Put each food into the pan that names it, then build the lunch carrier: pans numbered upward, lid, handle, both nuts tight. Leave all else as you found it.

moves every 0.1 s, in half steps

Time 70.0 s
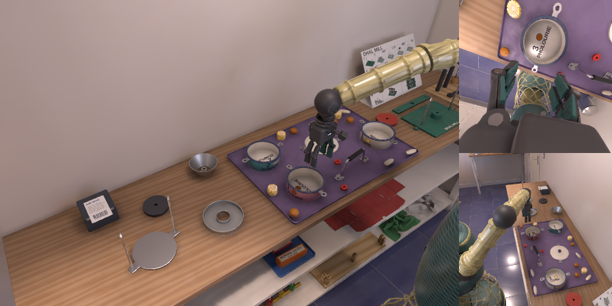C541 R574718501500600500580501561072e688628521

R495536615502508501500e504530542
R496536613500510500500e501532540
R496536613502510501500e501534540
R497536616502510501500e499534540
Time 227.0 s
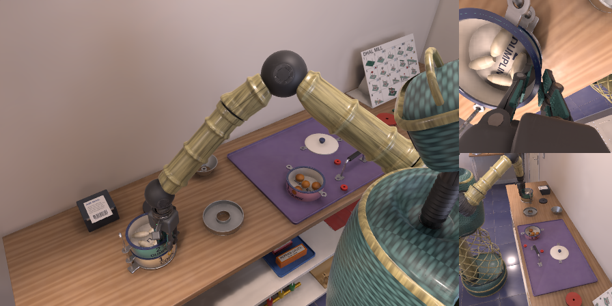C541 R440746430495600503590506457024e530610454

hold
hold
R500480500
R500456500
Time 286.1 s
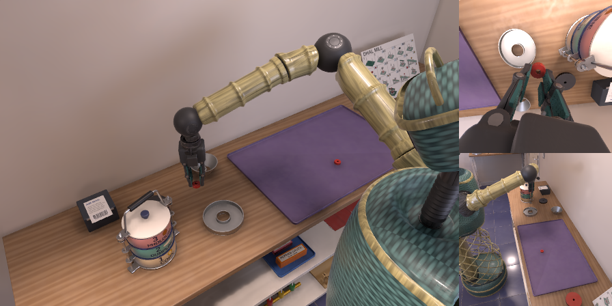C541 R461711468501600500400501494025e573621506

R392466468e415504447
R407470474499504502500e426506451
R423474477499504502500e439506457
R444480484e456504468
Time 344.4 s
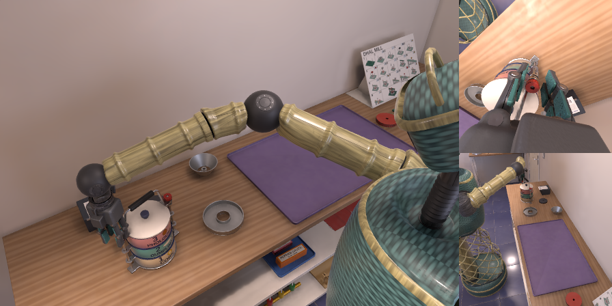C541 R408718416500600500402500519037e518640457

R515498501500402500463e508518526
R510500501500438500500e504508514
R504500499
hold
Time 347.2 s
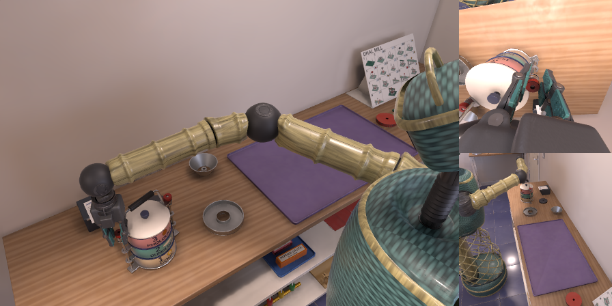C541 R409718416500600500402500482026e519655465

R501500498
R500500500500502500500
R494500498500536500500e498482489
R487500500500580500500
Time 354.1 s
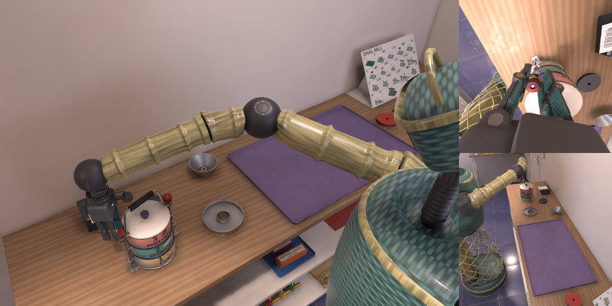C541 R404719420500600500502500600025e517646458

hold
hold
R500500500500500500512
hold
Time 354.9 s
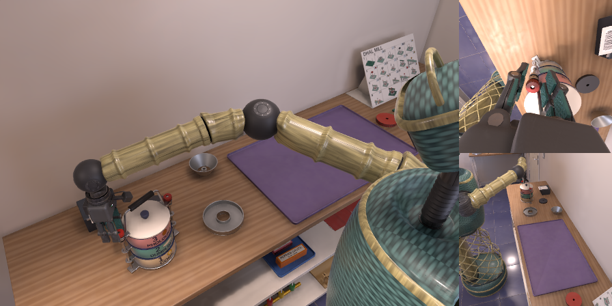C541 R404718420500600500492500600037e517648458

R503500486500408500500e498542512
R507500486499396502500e500522511
R511498487499394502500e502512511
R514500486500392500500e505510510
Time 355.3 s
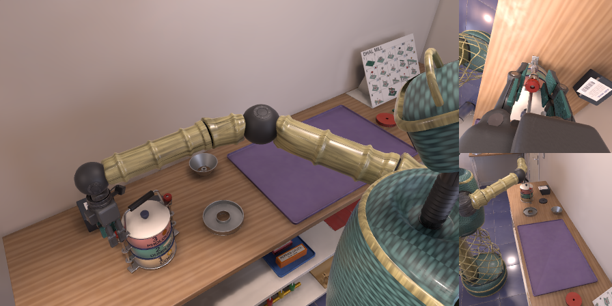C541 R406718417500600500424500565037e517654461

R514500490500394500500e504510512
R515500495500394500500e505510515
R516500497500394500500e507508515
R513500498500418500463e506506513
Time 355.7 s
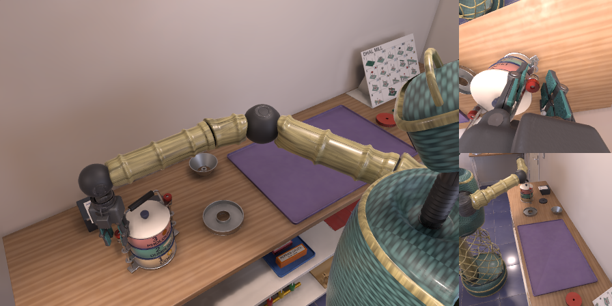C541 R409719416500600500400500492037e518656464

R506500500500460500500
hold
R500500500
R496500499500524500500e498488493
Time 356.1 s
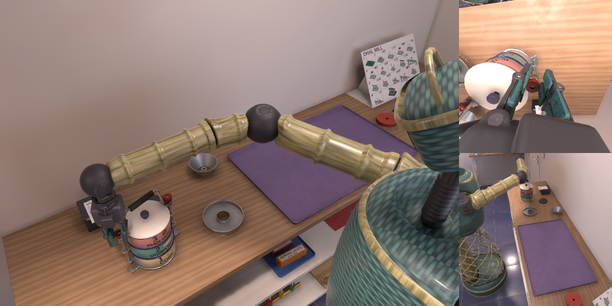C541 R409719416500600500401500484026e519656465

R489500500500568500500
R485500501500598500500
R483500505500606500500e491490482
R485500507501606498500e493494483
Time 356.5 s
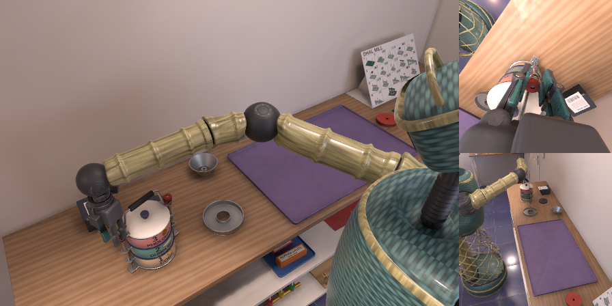C541 R406719416500600500415500553026e518652461

R488500511501606498500e495492485
R489500513500606500500e497488490
R493500514500606500500e498486493
R495500515501606498511e500488494
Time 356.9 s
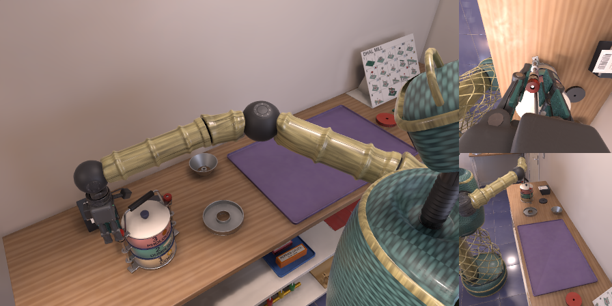C541 R404719419500600500480500598026e517650459

R498500512501574498500e499492496
R500500506502530501500e500496500
hold
R501498498500498500500
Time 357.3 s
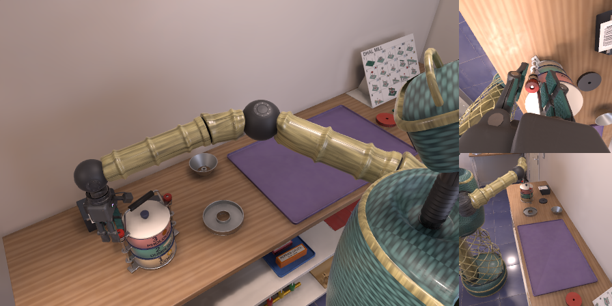C541 R404719420500600500503500600037e517649459

R500500494498468499500e497518503
R502500488500424500500e498522506
R505502485500400500500e497518503
R508498484500394500500e501512504
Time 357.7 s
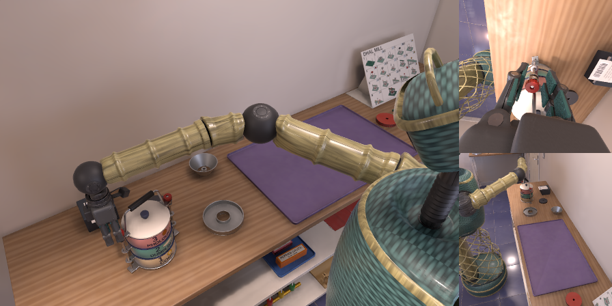C541 R405719418500600500448500586037e517652460

R511500487500394500500e503512510
R512500489500394500500e506512513
R515500493500394500500e505510515
R517498495498394499500e510510519
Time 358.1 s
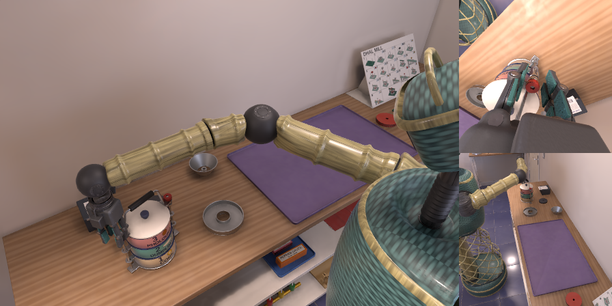C541 R408719416500600500402500522037e518655462

R515498499498398499463e510510519
R511502500500434500500
R504500499500476500500
R500500500500496500500
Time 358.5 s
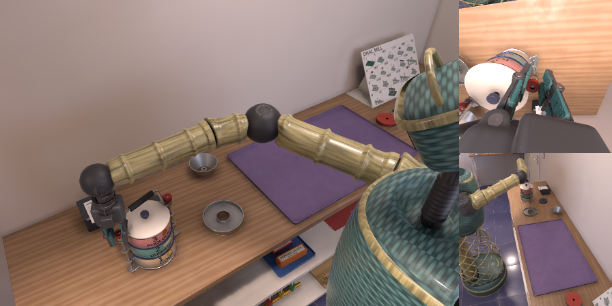C541 R410719416500600500402500482026e519656465

R498500499500504500500
R494500500500540500500e496482488
R487500500500584500500
R484500503500604500500e491486482
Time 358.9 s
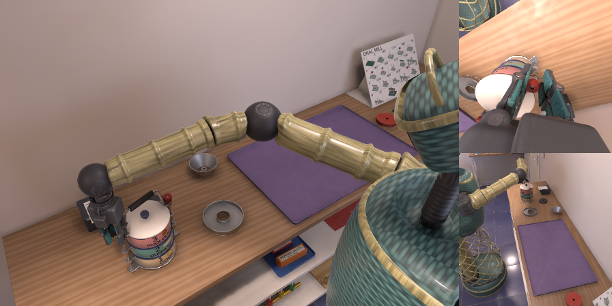C541 R408719416500600500403500523026e518653463

R483502505503606499500e494492481
R486502510503606499500e493492483
R488500511500606500500e496488488
R491500514500606500500e499484491
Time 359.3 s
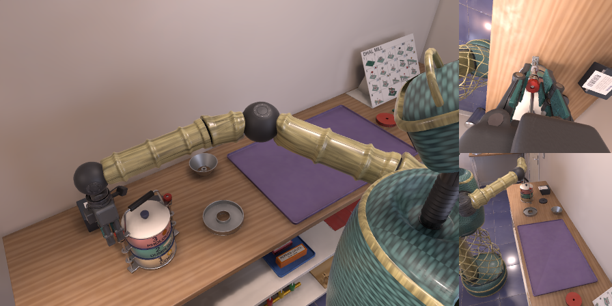C541 R405719418500600500450500586026e517651460

R493500514500606500500e498486493
R497500516502596501500e501488498
R499500510503558499500
hold
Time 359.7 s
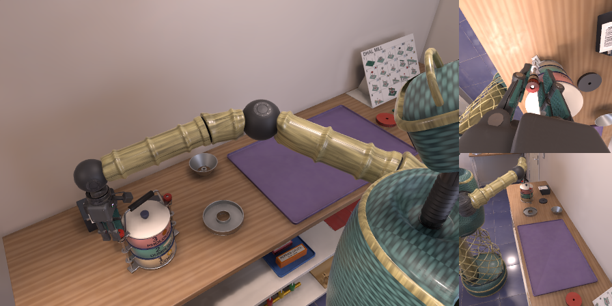C541 R404719420500600500503500600026e517648459

R500500500500502500500
hold
R500500500500500500511
hold
hold
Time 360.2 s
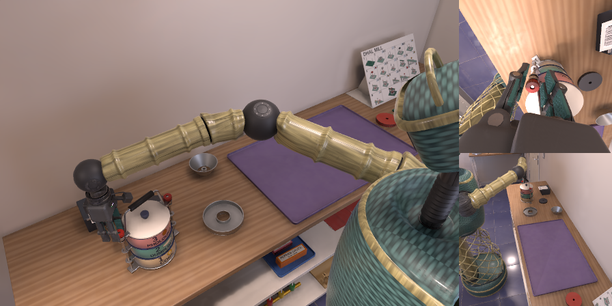C541 R404719420501600500503500600038e517648458

R500500500
R501500498500488500500e502510505
R501500492500450500500e501516504
R503500486499412502500e496518505
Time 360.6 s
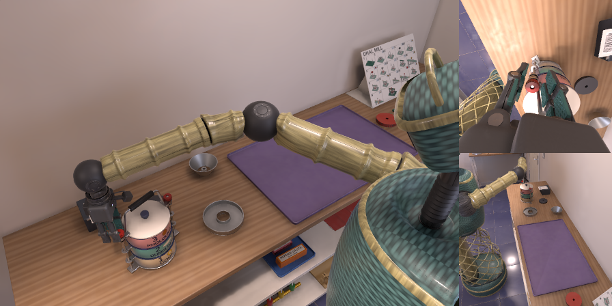C541 R404719420500600500487500599037e517650459

R506500483499396502500e499518508
R509498486500394500500e502512507
R512500489500394500500e503510510
R514500490500394500500e504508512
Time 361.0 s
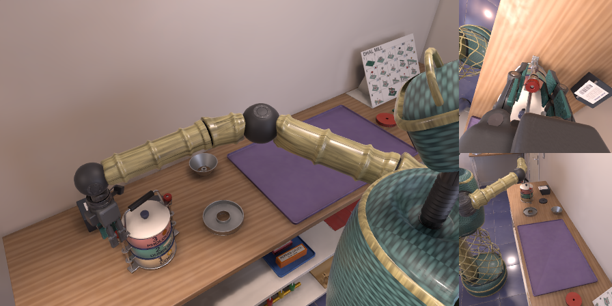C541 R406719417500600500420500560037e517653461

R515500493500394500500e507510515
R517500495500394500500e509510518
R513498500500410500463e507508515
R508500501498450499500
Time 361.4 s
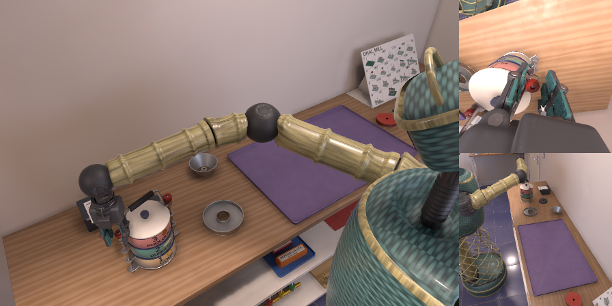C541 R409719416500600501401500488037e519655464

hold
hold
R496500499500518500500e500486494
R490500499500558500500
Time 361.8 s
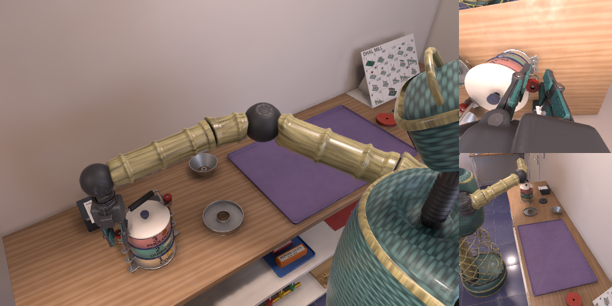C541 R409719416500600500401500487027e519654464

R485500499500592500500e492482480
R484500503502606501500e491490482
R485500507503608499500e494488481
R486500510500606500500e495488485
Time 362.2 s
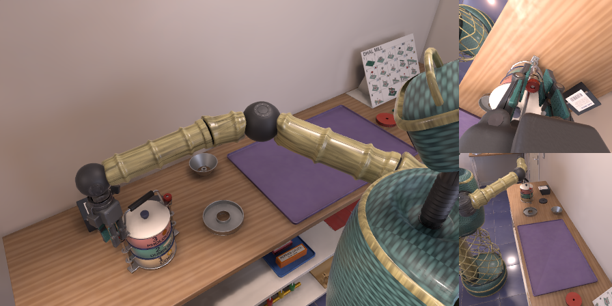C541 R406719416500600500419500558027e517651460

R489500513500606500500e497490490
R491500514500606500500e497486490
R495500515500606500500e499486496
R498500512500582500510e501488498
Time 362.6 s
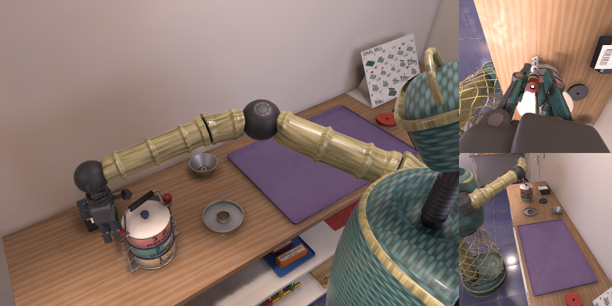C541 R404719419500600500486500599027e517648459

R498500506500538500500e499496497
hold
hold
R501498496500476500500e497512503
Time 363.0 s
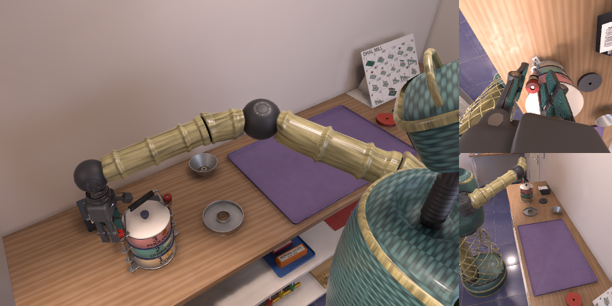C541 R404719420500600500503500600037e517648458

R503500491500434500500e498520506
R505502487500404500500e498520506
R507500486500394500500e500516506
R509498486500394500500e502512507
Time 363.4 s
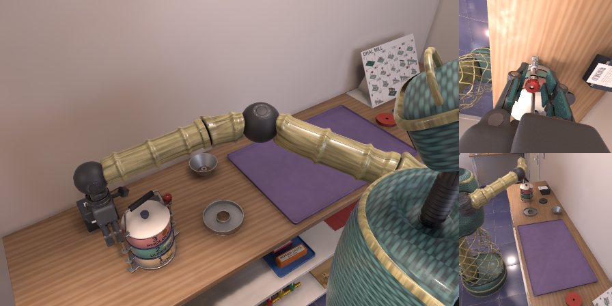C541 R405719418500600500443500582037e517651460

R513500488500394500500e503512510
R516500491500394500500e505510515
R517500495500394500500e509510518
R515500499500394500463e509510518
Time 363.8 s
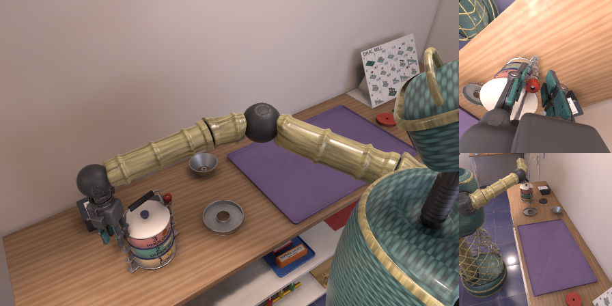C541 R408719416500600500401500516037e518654463

R511500500498426499500
R504500499498470499500
R501500498500494500500
hold
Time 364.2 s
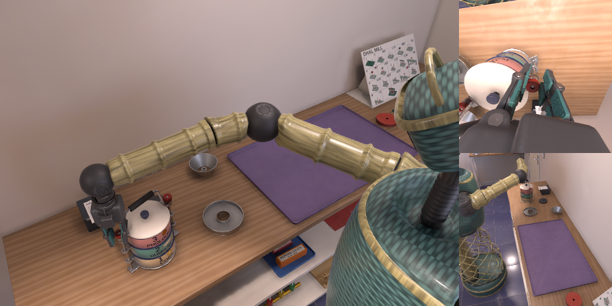C541 R409719416500600500402500482027e519654464

R496500499500532500500e497484490
R489500500500576500500
R485500501500600500500e492484480
R483502505500606500500e491492482
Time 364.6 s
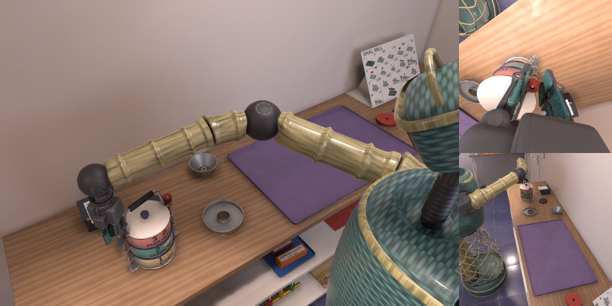C541 R407719416500600500404500528027e518651462

R485502507500608500500e491488482
R488502511501608498500e495490485
R489502513501606498500e498490489
R493502514500606500500e498488493
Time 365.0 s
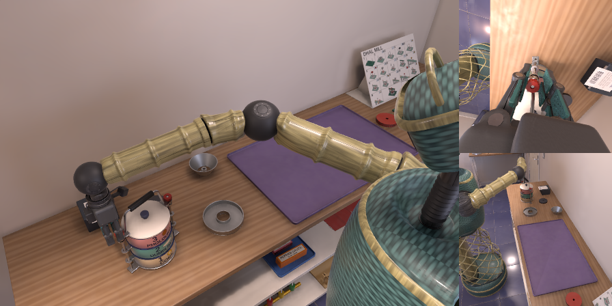C541 R405719418500600500446500584027e517649458

R497502516502602501500e501490498
R499500510502566501500e501490498
R499500504502524501500
hold
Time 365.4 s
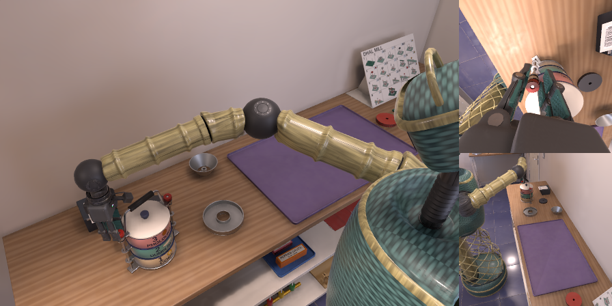C541 R404719420500600500503500600027e517647458

hold
R500500500502500501510
hold
hold
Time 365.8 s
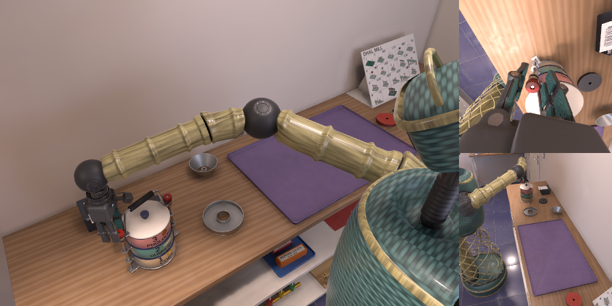C541 R404719420500600500503500600037e517647458

R500500500
R499500496500480500500e496522505
R501500490500438500500e495546513
R505500487500406500500e497544514
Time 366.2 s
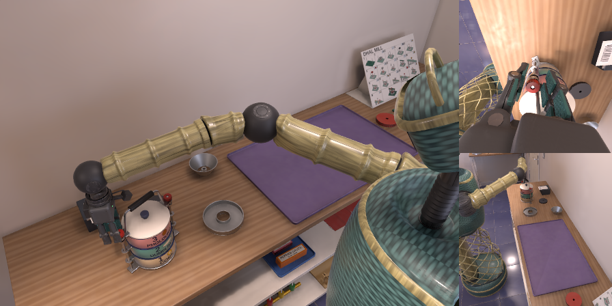C541 R404719419500600500472500596037e517651460

R507500486500394500500e499524508
R510500484500394500500e504512508
R513500488500394500500e505508510
R513500492500394500500e506508513
